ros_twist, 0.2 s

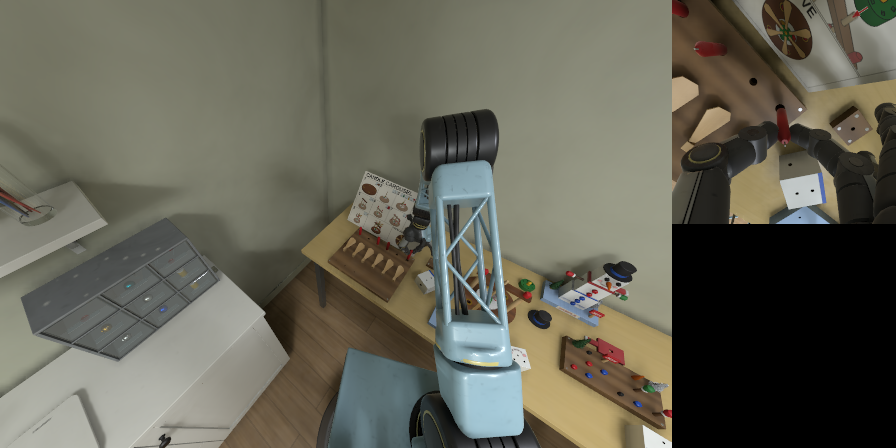R 710 38 898, 0 -5 -100, 37 -93 4, 8, tips 0 -17 175, 30 101 174, 0 14 178, -30 96 176. Base. Camera 18 224 1759, 66 17 -74, 25 -97 0

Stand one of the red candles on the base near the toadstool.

twist: {linear: {x: -0.003, y: -0.076, z: 0.051}, angular: {x: 0.00, y: 0.00, z: -0.04}}
gripper: {position: 0.000}
thumb: {thumb_x: 0.000, thumb_y: 0.000, thumb_z: 0.000}
index: {index_x: 0.000, index_y: 0.002, index_z: -0.003}
middle: {middle_x: 0.000, middle_y: 0.000, middle_z: 0.000}
ring: {ring_x: 0.000, ring_y: 0.000, ring_z: 0.000}
cmd_vel: {linear: {x: 0.000, y: 0.000}, angular: {z: 0.00}}
